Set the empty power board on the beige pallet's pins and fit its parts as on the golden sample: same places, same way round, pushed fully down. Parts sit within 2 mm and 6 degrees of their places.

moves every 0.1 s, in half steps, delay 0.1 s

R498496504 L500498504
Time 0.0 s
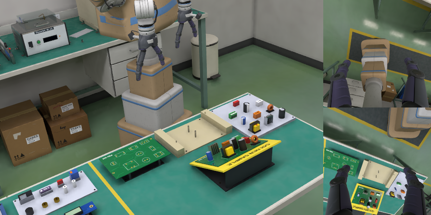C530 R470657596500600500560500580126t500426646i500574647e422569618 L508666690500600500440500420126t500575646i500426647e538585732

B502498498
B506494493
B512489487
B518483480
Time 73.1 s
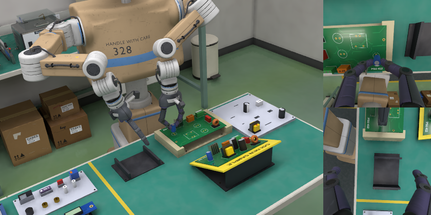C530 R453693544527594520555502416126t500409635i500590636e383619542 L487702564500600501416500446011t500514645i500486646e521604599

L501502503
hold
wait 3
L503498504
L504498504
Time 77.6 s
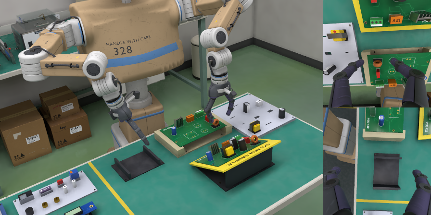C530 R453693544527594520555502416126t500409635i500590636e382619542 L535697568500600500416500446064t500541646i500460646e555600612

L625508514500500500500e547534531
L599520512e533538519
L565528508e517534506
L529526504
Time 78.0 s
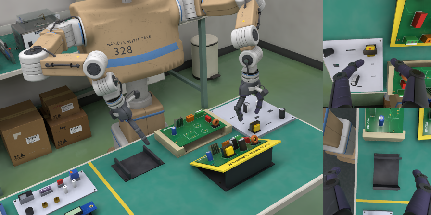C530 R453693544527594520555502416126t500409635i500590636e382619542 L559699570500600500416500445064t500541646i500460646e566606620

L508520502
L497510501
hold
hold
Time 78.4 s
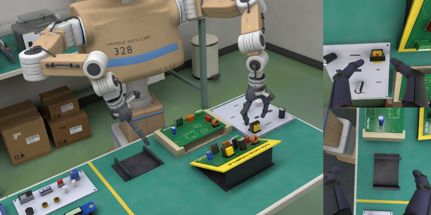C530 R453693544527594520555502416126t500409635i500590636e382619542 L565704570500600500416500445064t500541646i500460646e567610620

hold
hold
hold
L495496502
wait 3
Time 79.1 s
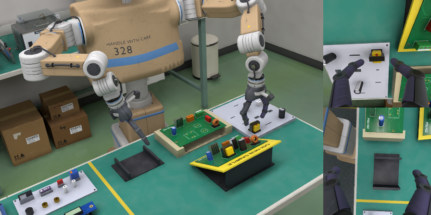C530 R453693544527594520555502416126t500409635i500590636e382619542 L565704570500600500416500445064t500541646i500460646e567610620

L498504504t500495500i500505500
L498514504
L498520504t500495500i500505500
L497520501t500495500i500505500
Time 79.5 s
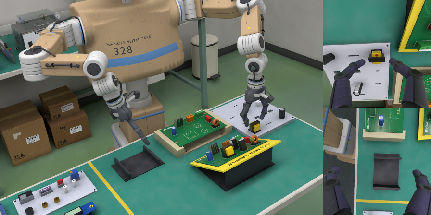C530 R453693544527594520555502416126t500409635i500590636e382619542 L565706570500600500416500445056t500536646i500464647e567611619

L497516501t500495500i500505500
L499510502t500495500i500505500
Lt500495500i500505500
Lt500495500i500505500
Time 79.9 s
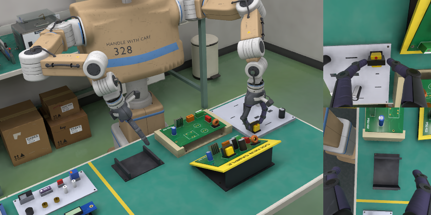C530 R453693544527594520555502416126t500409635i500590636e382619542 L564710570500600500416500445047t500532646i500468647e567613619

Lt500495500i500505500
L499494502t500495500i500505500
L499484502t500497499i500505499
L499468502t500491497i500515496
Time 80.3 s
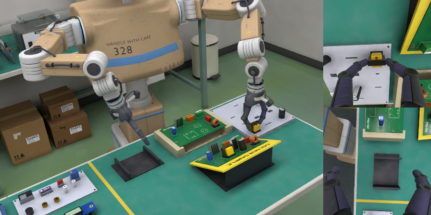C530 R453693544527594520555502416126t500409635i500590636e382619542 L565709570500600500416500445039t500527646i500471647e567613619

L496448503t500485495i500524492
L495432502500496500500t500484495i500525491
L484428501500478500500t500483495i500525491
L470438498500458500500
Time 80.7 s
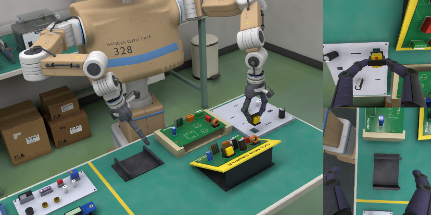C530 R453693544527594520555502416126t500409635i500590636e382619542 L564701570500600500417500445036t500526646i500473646e567608620

L451458495500432500500
L438478493500412500500e478496478
L430492492502400501500e473500473
L428496491502398501500e466494469
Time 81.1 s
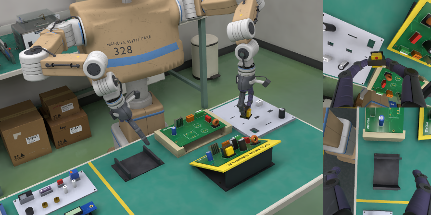C530 R453693544527594520555502416126t500409635i500590636e382619542 L556692569501600499448500415036t500526646i500473646e565604620

L428498491500396500500e466498469
L430496492500398500500e465496471
L432496492499398502500e464494473
L432496492499398502500e463498472
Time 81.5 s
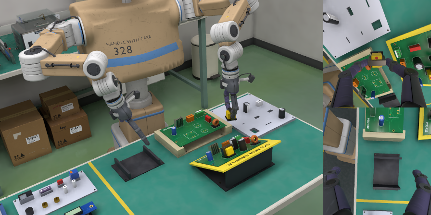C530 R453693544527594520555502416126t500409635i500590636e382619542 L540692566501600500526500403036t500526646i500473646e559603614

L430498492500398500500e459502470
L430498492500398500500e457506469
L432496492500398500500e454500472
L432496492499398502500e453500474
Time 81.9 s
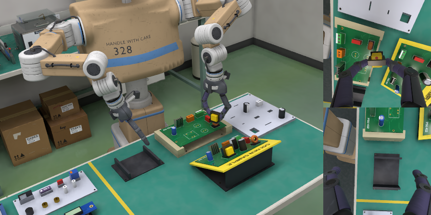C530 R453693544527594520555502416126t500409635i500590636e382619542 L526692564501600500583499444036t500526646i500473646e551603609

L430496492499396502500e450500475
L430498492499398502500e450506475
L435508492500402500500e450512475
L440518494500408500500e455526475
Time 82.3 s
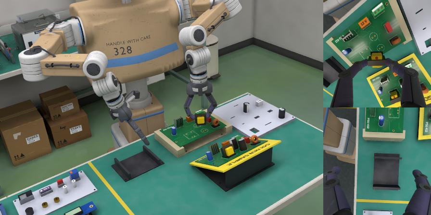C530 R453693544527594520555502416126t500409635i500590636e382619542 L512692562500600500599500513036t500526646i500473646e542602604

L455528495499430502500e463530479
L473536500499458502500e480536486
L490532502499480502500
L496522503
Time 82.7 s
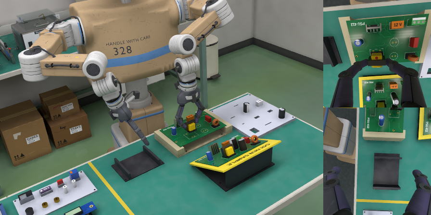C530 R453693544527594520555502416126t500409635i500590636e382619542 L503699561500600501585500553036t500526646i500473646e534608600

L501510503
L501502503498500499500
hold
hold
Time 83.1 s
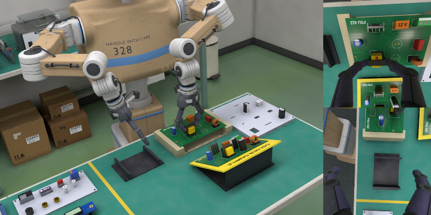C530 R453693544527594520555502416126t500409635i500590636e382619542 L503701561500600500584500555036t500526646i500473646e534611600

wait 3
L504498504
hold
hold
L500496504
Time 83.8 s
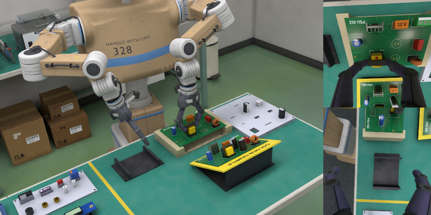C530 R453693544527594520555502416126t500409635i500590636e382619542 L504701561500600500584500555036t500526646i500473646e535611600

hold
hold
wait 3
L502498501502500501500
L504498500504502502500
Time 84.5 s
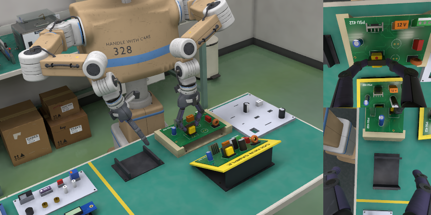C530 R453693544527594520555502416126t500409635i500590636e382619542 L504701561500600500584500555036t500526646i500473646e535611600

L504500500504502504500
L502502501
L501506503
L500508504
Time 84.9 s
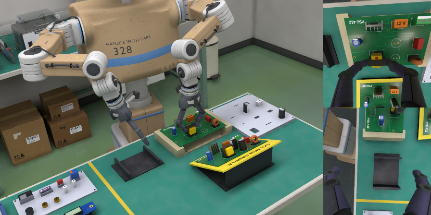C530 R453693544527594520555502416126t500409635i500590636e382619542 L504702560498600503584500554036t500526646i500473646e535611600

L501508503
L501506503
hold
L501496503
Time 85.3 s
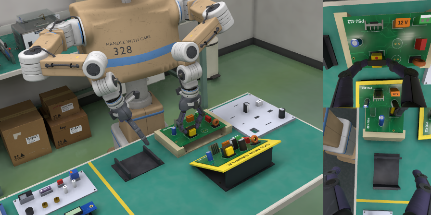C530 R453693544527594520555502416126t500409635i500590636e382619542 L504704560498600503584500554036t500526646i500473646e534613599

hold
hold
hold
hold
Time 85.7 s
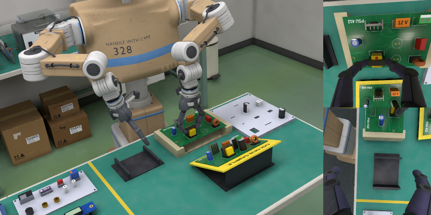C530 R453693544527594520555502416126t500409635i500590636e382619542 L504704560498600503584500554036t500526646i500473646e534612599

hold
Lt500490497i500514496
Lt500499500i500501500
L500496504t500502500i500498500
L501492503t500504500i500496500
L501484503t500506500i500494500
L503476504t500506500
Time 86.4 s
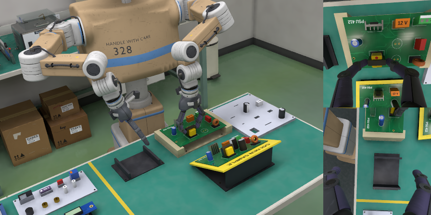C530 R453693544527594520555502416126t500409635i500590636e382619542 L504703560498600503584500554041t500529646i500471647e534612599

L502470505t500504500i500497500
L508468506
L533478514
L564488524
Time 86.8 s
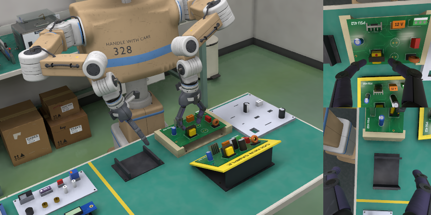C530 R453693544527594520555502416126t500409635i500590636e382619542 L504698561498600502584500554051t500534646i500467647e535609600

L598498536498500499500
L619498545
L627498546e586488557
L629496547e577490559
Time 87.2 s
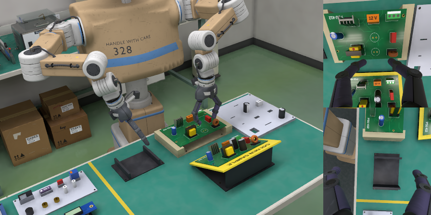C530 R453693544527594520555502416126t500409635i500590636e382619542 L522697566498600501584501554051t500534646i500467647e551608607

L630496548501500498500e573494564
L630498548499498497500e566500565
L629500545e554502561
L628498545e546502559
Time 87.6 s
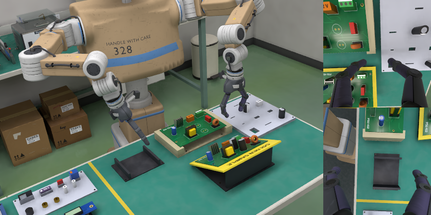C530 R453693544527594520555502416126t500409635i500590636e382619542 L546697574498600501584501554051t500534646i500467647e567606621

L627496546499500497500e536502552
L627498546
L625500545
L615508543499500497500
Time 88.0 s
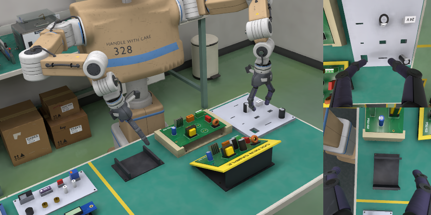C530 R453693544527594520555502416126t500409635i500590636e382619542 L576697584499600500584501555051t500534646i500467647e577606634

L588518534
L556528522
L525526508
L505520503
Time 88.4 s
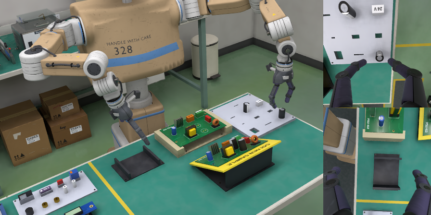C530 R453693544527594520555502416126t500409635i500590636e382619542 L594700590499600500584501554051t500534646i500467647e580610638

L497508501
hold
hold
hold
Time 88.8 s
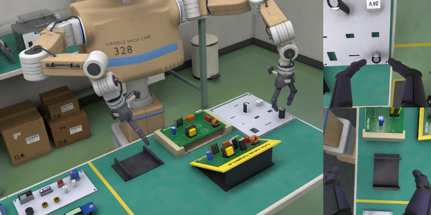C530 R453693544527594520555502416126t500409635i500590636e382619542 L596704590500600500584500555051t500534646i500467647e580612638

hold
hold
L493496501
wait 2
L497496501
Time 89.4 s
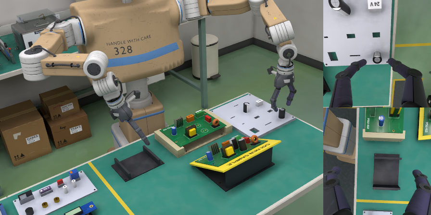C530 R453693544527594520555502416126t500409635i500590636e382619542 L596704590500600500584500555051t500534646i500467647e580611638

hold
Lt500497500i500504500
L496502503t500495500i500505500
L496506503t500495500i500505500
L496510503t500495500i500505500e499518493
L497512501t500495500i500505500e501520494
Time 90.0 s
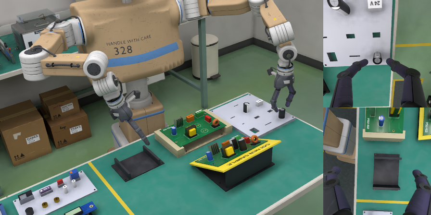C530 R453693544527594520555502416126t500409635i500590636e382619542 L596705590500600500584500555042t500530646i500471647e580612638

L496514503500498500500t500495500i500505500e501522494
L497512501t500495500i500505500e501518494
L498508504t500495500i500505500
L497504501t500495500i500505500
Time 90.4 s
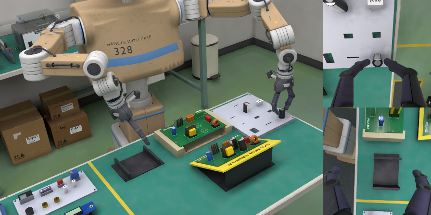C530 R453693544527594520555502416126t500409635i500590636e382619542 L596709590500600500583500555030t500524646i500477647e580616638

Lt500495500i500505500
Lt500495500i500505500
Lt500500499i500502500
Lt500495498i500508497
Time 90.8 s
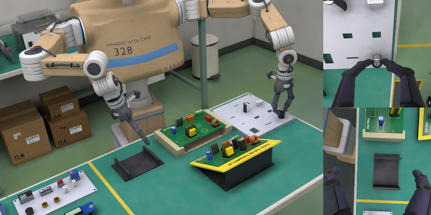C530 R453693544527594520555502416126t500409635i500590636e382619542 L596709590500600500583500555022t500519646i500480647e580616637

L496488503t500489495i500517493
L496474503t500483493i500524489
L496452503t500484494
L496436500500502500500
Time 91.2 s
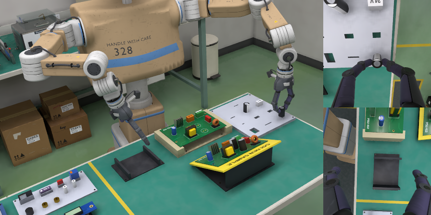C530 R453693544527594520555502416126t500409635i500590636e382620542 L596706590500600500583500555019t500518645i500482646e580615638

L479430496500510500500
L456434489500524500500e488456492
L423452479500542500500
L395470469500558500500
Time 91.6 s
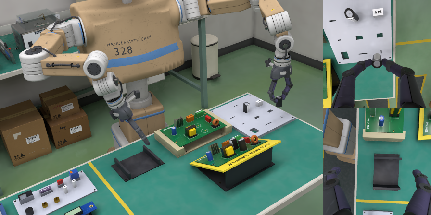C530 R453693544527594520555502416126t500409635i500590636e382619542 L592695589500600499587500549019t500518645i500482646e580608640

L375488464502570501500
L371494462502572501500
L369498463502574501500
L369496463500574500500e450486434
